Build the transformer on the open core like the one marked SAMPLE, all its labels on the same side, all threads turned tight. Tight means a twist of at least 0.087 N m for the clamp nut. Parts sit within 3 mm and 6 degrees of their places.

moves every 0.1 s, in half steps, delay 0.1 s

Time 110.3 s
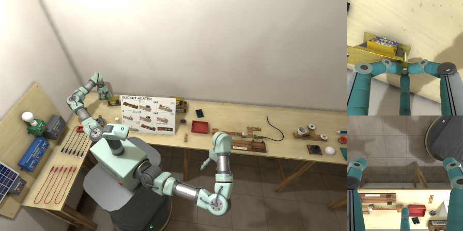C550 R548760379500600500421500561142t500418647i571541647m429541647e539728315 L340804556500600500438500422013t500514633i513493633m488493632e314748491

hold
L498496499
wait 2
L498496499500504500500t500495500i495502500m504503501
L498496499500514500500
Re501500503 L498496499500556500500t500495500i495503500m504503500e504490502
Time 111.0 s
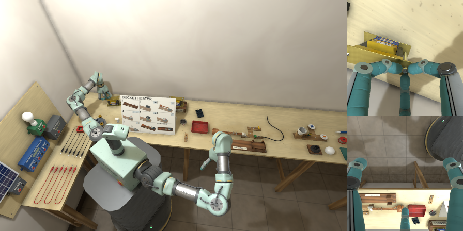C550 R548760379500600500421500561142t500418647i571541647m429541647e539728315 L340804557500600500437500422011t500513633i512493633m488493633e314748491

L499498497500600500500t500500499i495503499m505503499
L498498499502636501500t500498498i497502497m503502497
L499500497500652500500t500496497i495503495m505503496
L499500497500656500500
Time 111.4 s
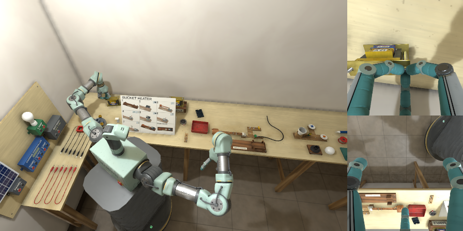C550 R548760379500600500421500561142t500418647i571541647m429541647e539728315 L340804557500600500411500454005t500511633i509495634m491496634e315747491

L499498497500658500500i494503496m506503496
L499498497500658500500t500495497i493504495m506504495
L499498497502660501500m507504495
L499498497502660501500t500494496i492505494m507505494
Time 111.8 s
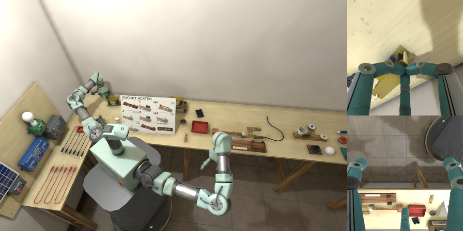C550 R548760379500600500421500561142t500418647i571541647m429541647e539728315 L340804557500600500407500537004t500510632i509495633m492495633e315747491

L499498497503660499500
L498498499500660500500t500493496i490505493m509505493e504492500
L498498499500660500500
L498498499500658500500
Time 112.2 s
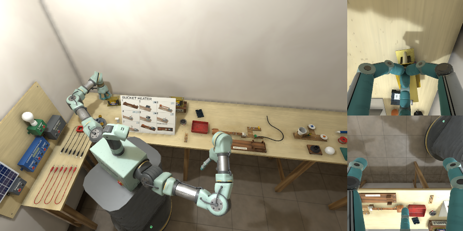C550 R548760379500600500421500561142t500418647i571541647m429541647e539728315 L340804557500600500468500595004t500510632i509495633m492495633e314747491

L498498499500658500500
L498500499502658501500
L498500499502660501500
L498500499502660501500
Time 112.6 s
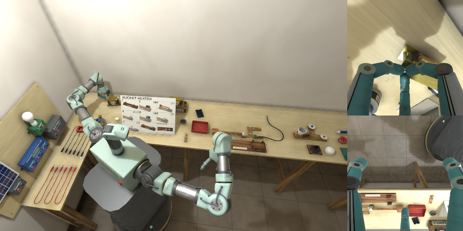C550 R548760379500600500421500561142t500418647i571541647m429541647e539728315 L340804557500600500551500586004t500510633i509494633m492495633e315746491

L498498499500660500500
L498498499500660500500e504488500
L498500499500658500500
L498500499501658498500
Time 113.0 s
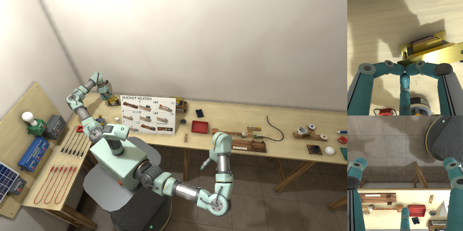C550 R548760379500600500421500561142t500418647i571541647m429541647e539728315 L340804557500600500599500516004t500510633i509494633m492495633e315746491

L498500499500658500500
L498498499500660500500
L498498499502652501500
L498498499500612500500
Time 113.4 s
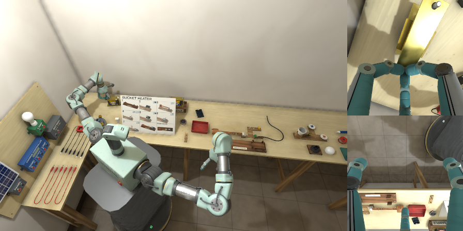C550 R548760379500600500421500561142t500418647i571541647m429541647e539728315 L340804556500600500576500435004t500510633i509495633m492495633e315745491

L500498500500564500500
hold
Li490506492m508506493
hold
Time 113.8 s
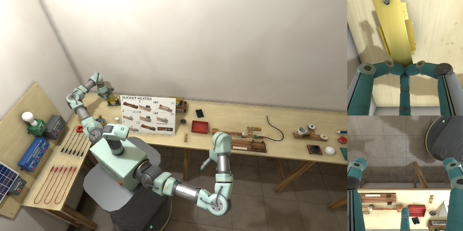C550 R548760379500600500421500561142t500418647i571541647m429541647e539728315 L340804557500600500537500407004t500510633i509495633m492495633e315745491

hold
Lt500497498i495503497m504503497
L500498500501490498500t500499500i499500500m501500500
L500500500501450498500t500502500i501499500m499499500
L498500499501402498500t500503500i503498500m497498500
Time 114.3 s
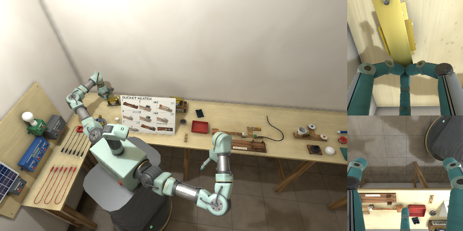C550 R548760379500600500421500561142t500418647i571541647m429541647e539728315 L340804557500600500538500407004t500510633i509495633m491495633e315745491

L499500497500364500500t500504500i504497500m496498500
L499498497500346500500
L499496497500342500500t500502500i502499500m498499500
L499496497500340500500
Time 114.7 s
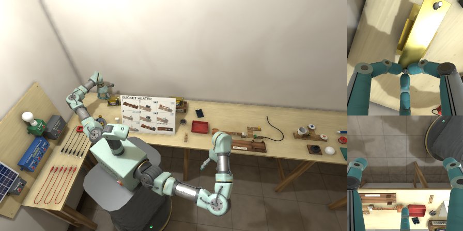C550 R548760379500600500421500561142t500418647i571541647m429541647e539728315 L340804557500600500588500453012t500514633i512492633m488493633e315746491

L499496497500340500500e504496502
L501498498498340499500
L501498498500340500500
L501496498500340500500
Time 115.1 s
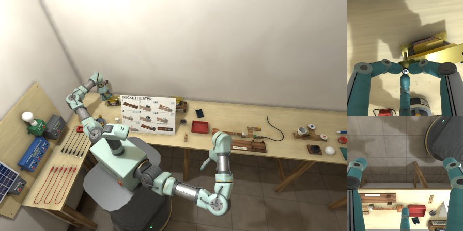C550 R548760379500600500421500561142t500418647i571541647m429541647e539728315 L340804557500600500593500538013t500515633i513492633m488493633e315746491

L499496497500340500500
L499496497500340500500
L499498497500340500500
L499498497500340500500
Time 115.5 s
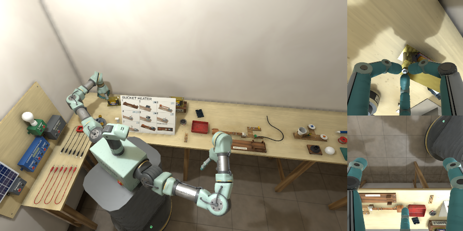C550 R548760379500600500421500561142t500418647i571541647m429541647e539728315 L340804557500600500531500595013t500515633i513492633m488493633e315746491

L499498497500340500500
L501496498501340498500
L501498498500340500500
Re501500503 L501498498500340500500e504496502
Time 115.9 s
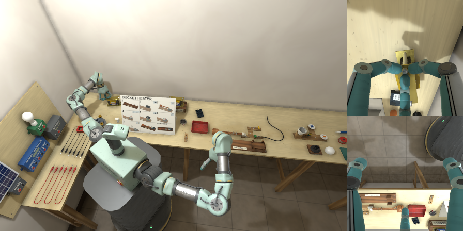C550 R548760379500600500421500561142t500418647i571541647m429541647e539728315 L340804557500600500447500585013t500515633i513492633m488493633e314747491

L499498497498340499500
L499496497501340498500
L499496497501340498500
L499498497500340500500
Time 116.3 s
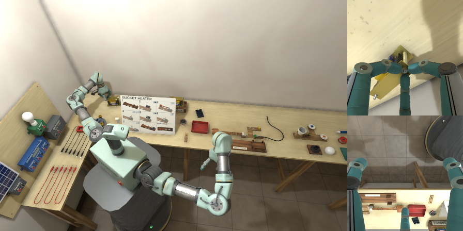C550 R548760379500600500421500561142t500418647i571541647m429541647e539728315 L340804557500600500401500514013t500515633i513492633m488493633e314747491

L499498497498340499500
L501498498498348499500
L501496498500390500500
L501496498500436500500
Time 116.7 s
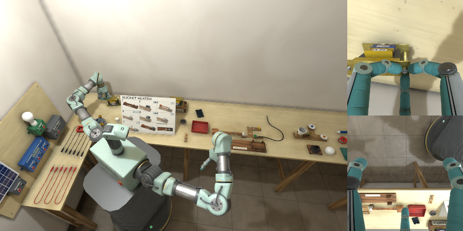C550 R548760379500600500421500561142t500418647i571541647m429541647e539728315 L340804557500600500425500434013t500515633i513492633m488493633e314748491

hold
hold
hold
hold
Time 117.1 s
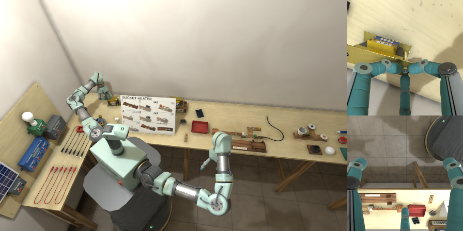C550 R548760379500600500421500561142t500418647i571541647m429541647e539728315 L340804557500600500438500422013t500515633i513492633m488493633e314748491

L499498497500504500500t500494500i495503500m505503500
L499498497500516500500
L499498497500556500500
L499498497500600500500t500500499i495503499
L498498499500636500500t500497498i496503497m504502497
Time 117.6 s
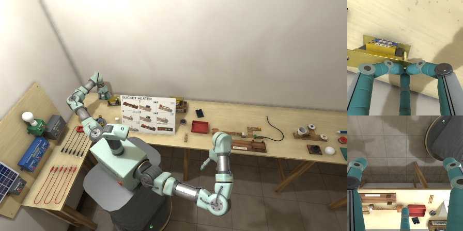C550 R548760379500600500421500561142t500418647i571541647m429541647e539728315 L340804557500600500427500431006t500510634i509494634m491494634e314748491

Re501500503 L498498499500652500500t500496497i495504495m506503495e502492501
L498498499502658501500
L499498497502660501500
L499498497502660501500i495503496
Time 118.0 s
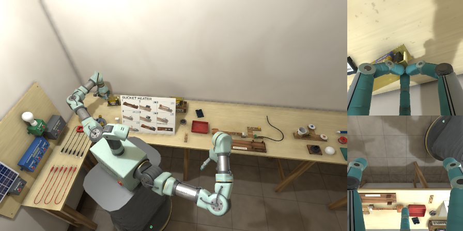C550 R548760379500600500421500561142t500418647i571541647m429541647e539729315 L340804557500600500400500505004t500510633i509495633m491495633e315747491

L499498497500660500500i494503496m505504496
L499498497500660500500
L499498497500660500500t500495497i493504495m507505495
L499498497500658500500
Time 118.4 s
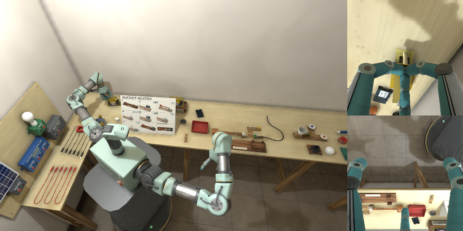C550 R548760379500600500421500561142t500418647i571541647m429541647e539729315 L340804557500600500440500580004t500510633i509495633m491495633e315747491

L499498497502658501500t500494496i491505494m508506494
L499498497502658501500t500493495i491505493m509506493e504492502
L498498499503660499500
L498498499500660500500
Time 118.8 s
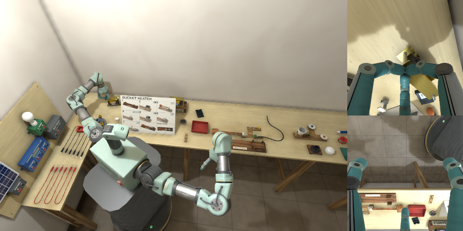C550 R548760379500600500421500561142t500418647i571541647m429541647e539729315 L340804557500600500522500598004t500510633i509495633m491495633e314747491

L498498499500660500500
L498498499502660501500
L498498499500660500500
L498498499500660500500
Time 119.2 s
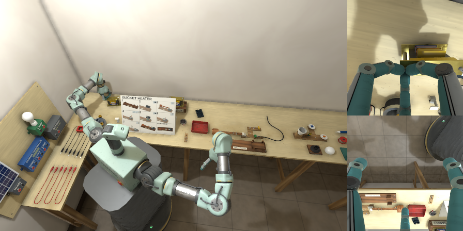C550 R548760379500600500421500561142t500418647i571541647m429541647e539729315 L340804557500600500589500546004t500510633i509495633m491495633e315746491

L498498499500658500500
L499498497500658500500e503494499
L499498497503658499500
L499498497503660499500
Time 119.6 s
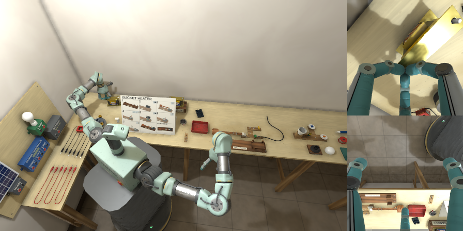C550 R548760379500600500421500561142t500418647i571541647m429541647e539729315 L340804557500600500593500462004t500510633i509495633m491495633e315746491

L499498497500652500500
L499498497500612500500
hold
L499498497500524500500
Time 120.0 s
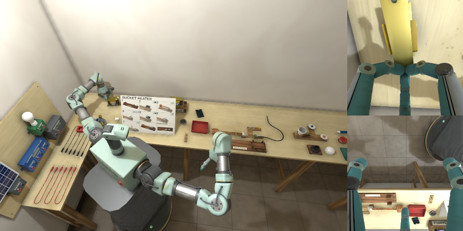C550 R548760379500600500421500561142t500418647i571541647m429541647e539729315 L340804557500600500541500409004t500510633i509495633m491495633e314745490

hold
hold
hold
Lt500497498i495502497m504504497
L499498497500490500500t500501500i499500500m501500500
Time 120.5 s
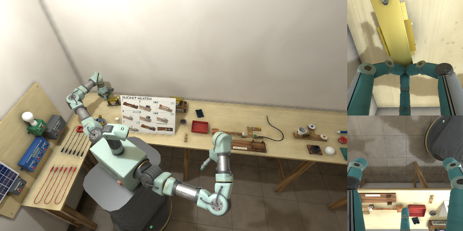C550 R548760379500600500421500561142t500418647i571541647m429541647e539729315 L340804557500600500536500407004t500510633i509495633m491495633e314745490

L499498497500450500500t500502500i501499500m499499500
L499498497500404500500t500503500i503498500m497498500
L499500497500364500500t500504500i504498500m496498500e504496502
L498498499500348500500
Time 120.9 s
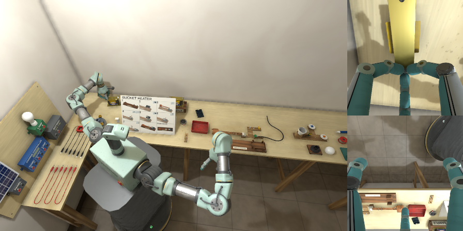C550 R548760379500600500421500561142t500418647i571541647m429541647e539729315 L340804557500600500561500421008t500512633i511494633m490493633e314746491

L500498500500342500500
L500496500500340500500
L501498498500340500500
L499496497501340498500
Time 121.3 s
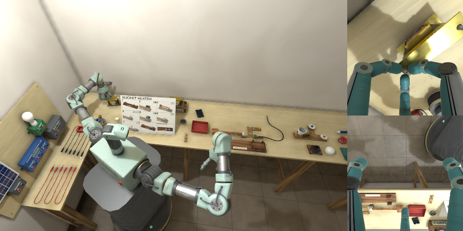C550 R548760379500600500421500561142t500418647i571541647m429541647e539729315 L340805557500600500600500494013t500515632i513493633m488492633e315745491

L499496497500340500500i500500499
L499496497500340500500
L501496498500340500500
L501498498500340500500
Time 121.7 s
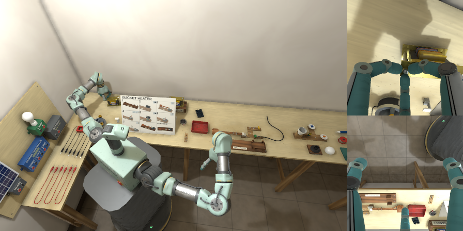C550 R548760379500600500421500561142t500418647i571541647m429541647e539729315 L340804557500600500569500573013t500515633i513493632m488492633e315746491

L499498497500340500500e503498499
L499498497500340500500
L499496497500340500500
L501496498500340500500
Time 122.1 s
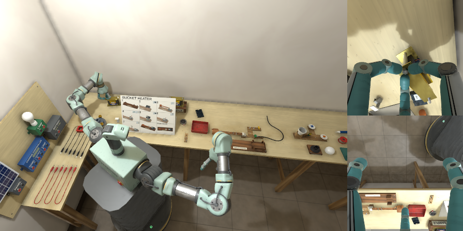C550 R548760379500600500421500561142t500418647i571541647m429541647e539729315 L339805557500600500488500599013t500515633i513493632m488492633e314747491

L501496498500340500500
L499498497500340500500
L499498497501340498500
L499498497501340498500
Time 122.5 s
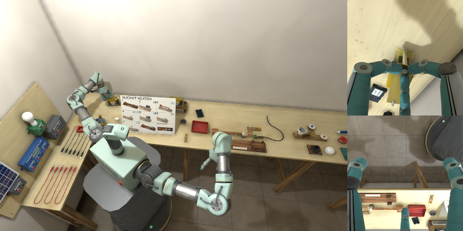C550 R548760379500600500421500561142t500418647i571541647m429541647e539729315 L340805557500600500416500555013t500515633i513493632m488492633e315747491

L499496497499342497500
L501496498498342499500
L501496498498340499500e507496503
L501498498500348500500
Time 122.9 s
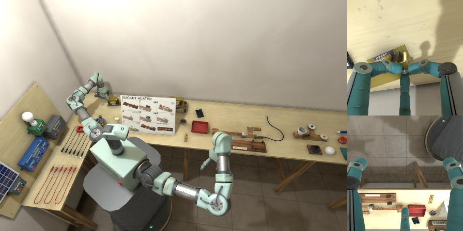C550 R548760379500600500421500561142t500418647i571541647m429541647e539729315 L340804557501600500404501472013t500515633i513493632m488492633e314748490

L499498497500388500500
L499498497500436500500
hold
hold
